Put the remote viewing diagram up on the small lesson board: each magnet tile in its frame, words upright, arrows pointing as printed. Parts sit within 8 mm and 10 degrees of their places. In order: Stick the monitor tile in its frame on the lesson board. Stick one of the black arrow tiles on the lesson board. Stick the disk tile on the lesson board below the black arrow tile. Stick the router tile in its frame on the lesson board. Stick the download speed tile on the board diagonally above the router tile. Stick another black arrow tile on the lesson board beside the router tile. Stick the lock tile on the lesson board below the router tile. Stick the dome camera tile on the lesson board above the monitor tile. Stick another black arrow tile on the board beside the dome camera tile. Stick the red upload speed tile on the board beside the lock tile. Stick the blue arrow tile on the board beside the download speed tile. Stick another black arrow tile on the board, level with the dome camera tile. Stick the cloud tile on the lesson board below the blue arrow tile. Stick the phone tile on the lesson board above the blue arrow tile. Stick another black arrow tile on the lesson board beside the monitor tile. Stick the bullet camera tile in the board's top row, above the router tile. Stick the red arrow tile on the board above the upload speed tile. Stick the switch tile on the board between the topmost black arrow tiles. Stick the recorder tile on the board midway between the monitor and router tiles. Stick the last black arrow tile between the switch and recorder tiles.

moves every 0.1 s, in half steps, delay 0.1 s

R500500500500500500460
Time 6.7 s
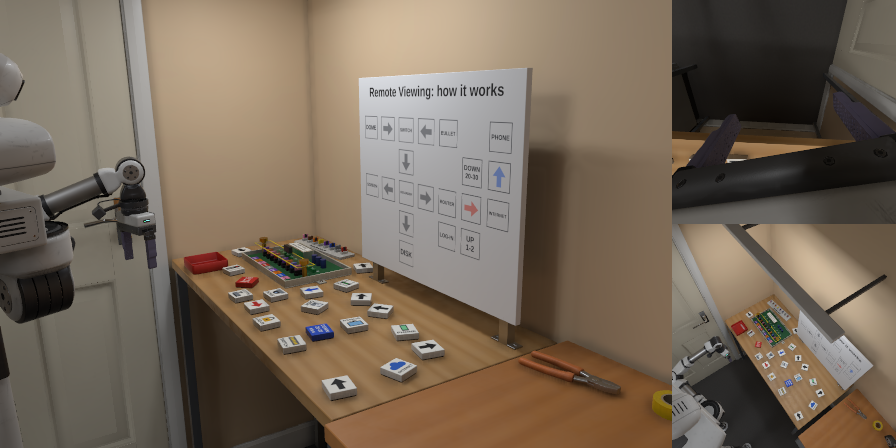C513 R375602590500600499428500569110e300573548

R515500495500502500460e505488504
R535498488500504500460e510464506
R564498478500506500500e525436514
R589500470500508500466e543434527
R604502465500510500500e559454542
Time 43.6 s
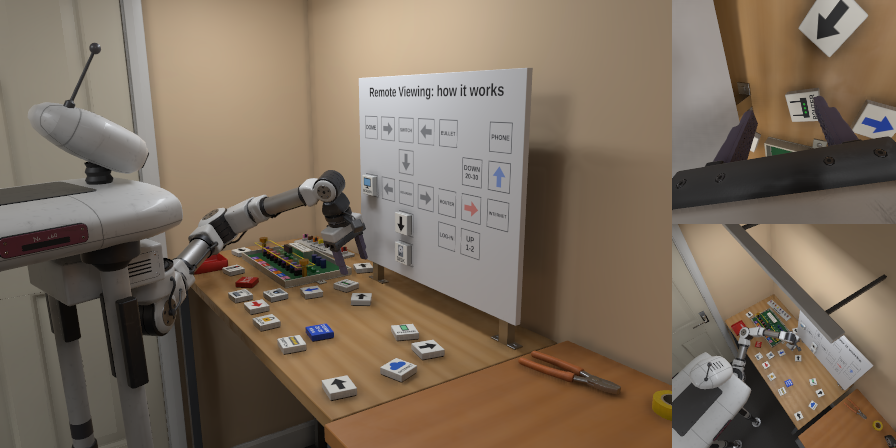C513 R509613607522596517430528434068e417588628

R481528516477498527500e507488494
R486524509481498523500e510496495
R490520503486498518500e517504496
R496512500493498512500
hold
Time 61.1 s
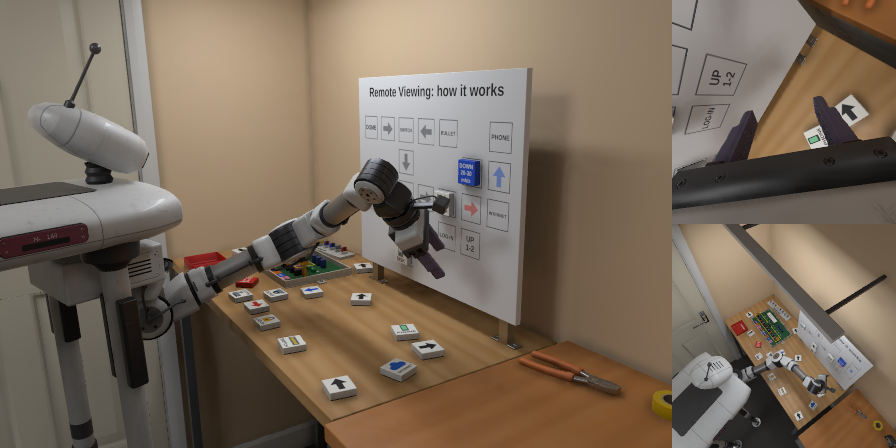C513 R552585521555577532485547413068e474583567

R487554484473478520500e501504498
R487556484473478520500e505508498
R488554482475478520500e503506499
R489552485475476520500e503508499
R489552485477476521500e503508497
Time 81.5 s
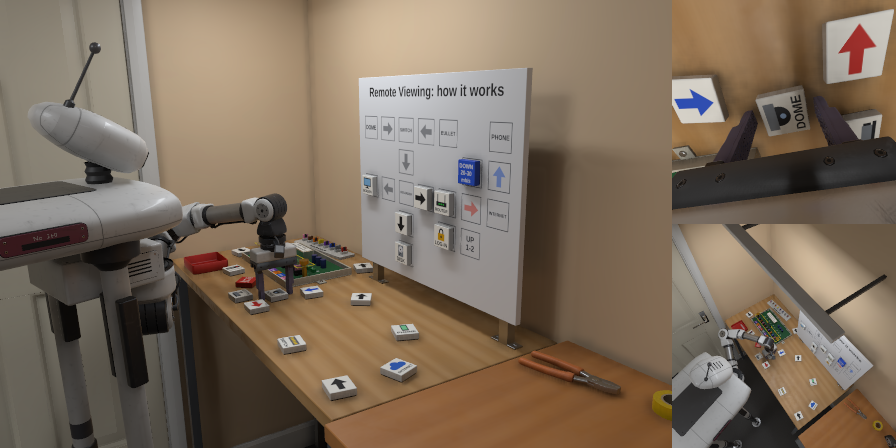C513 R458628595500600500414500449068e377589630

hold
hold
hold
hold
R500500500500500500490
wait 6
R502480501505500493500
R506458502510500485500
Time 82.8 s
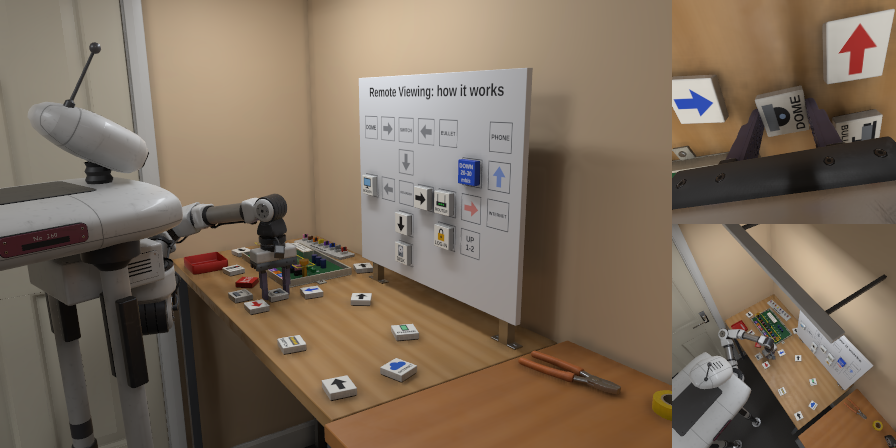C513 R458628595500600500414500449049e377589630

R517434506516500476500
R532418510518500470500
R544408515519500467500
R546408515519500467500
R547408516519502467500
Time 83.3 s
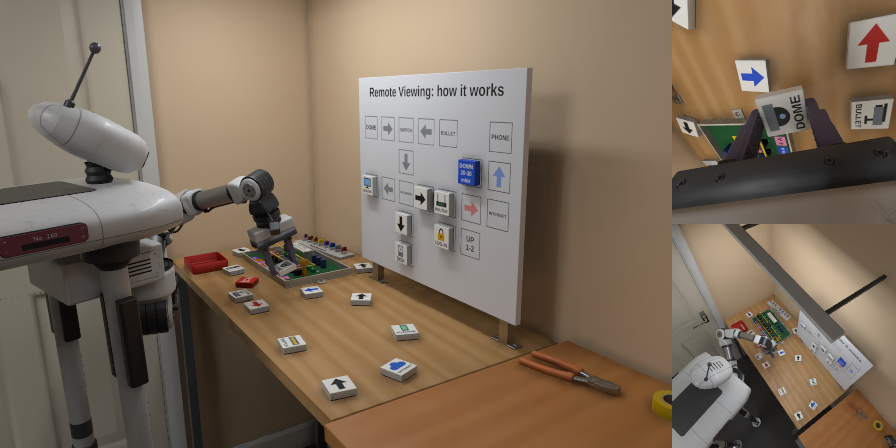C513 R464611597522597513417525451050e375582628

R548408514519502467500
R547408516521500467500
R547408516521500467500
R547408516519500467500
R549408517519500467500e523494500
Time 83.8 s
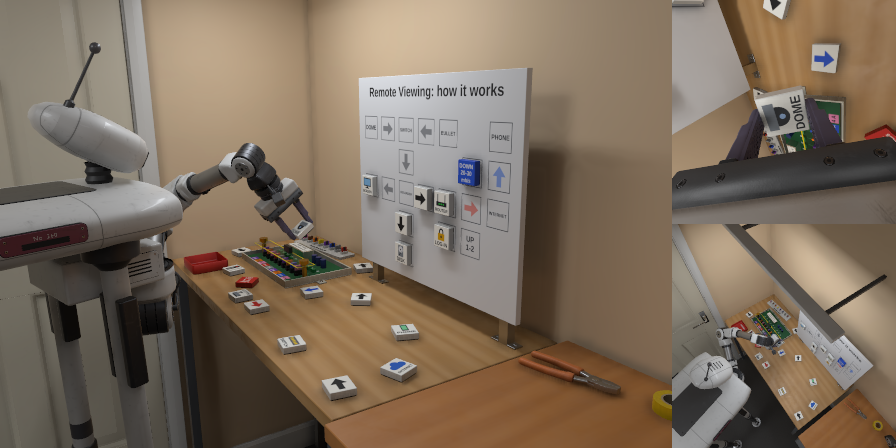C513 R478584602551580531431560460049e377575625

R550408515519502467500e538506508
R549410517519500467500e532502506
R549408517520500465500e535502505
R549408517522500466500e542506508
R551408518521500467500e543504506
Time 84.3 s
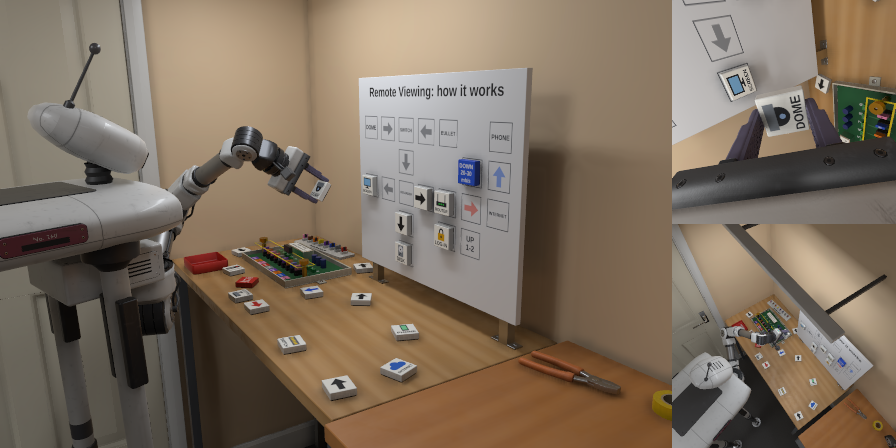C513 R491559606572555543453584473049e385574625

R551408518519500467500e551510507
R551410518519502467500e547510505
R552412520519500467500e536502501
R554414521522500466500e529496496
R556418522521500467500e542510501
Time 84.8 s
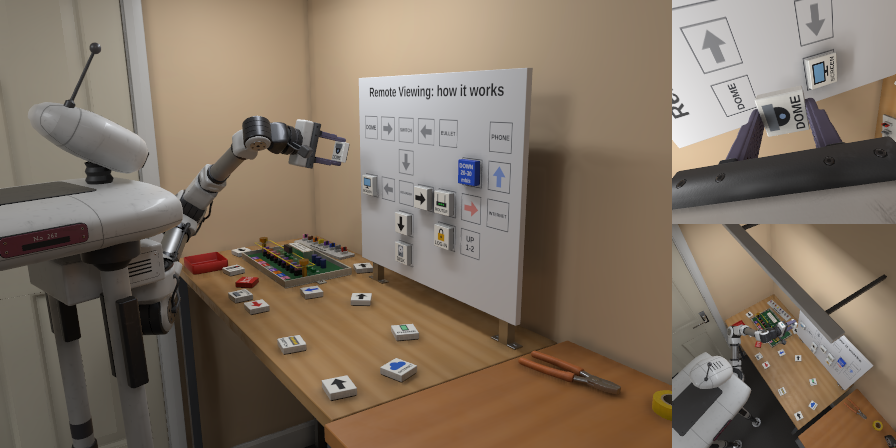C513 R504538611583527549477596487049e397575626

R552438522517502472500e553526507
R545462522513502477500e545526506
R537482521508500486500e527514502
R532494517e520506499
R520500510
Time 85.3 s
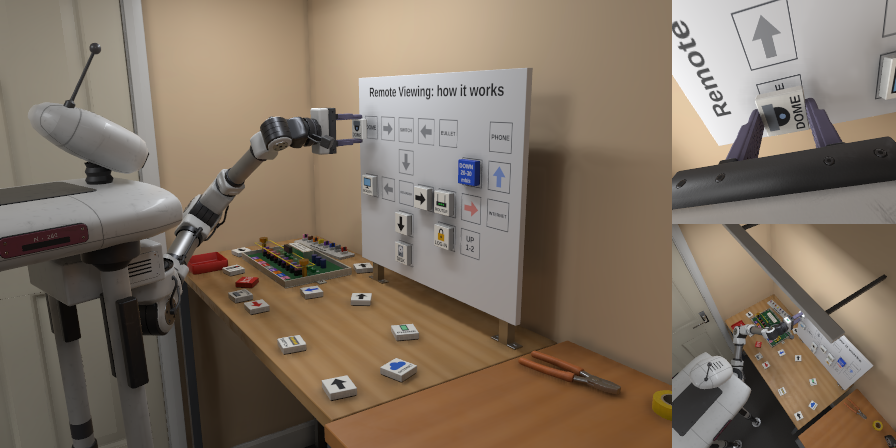C513 R517524616586501550498600501049e407579626

hold
hold
hold
R502494505499500502510
R505490508497502501509
R512490509
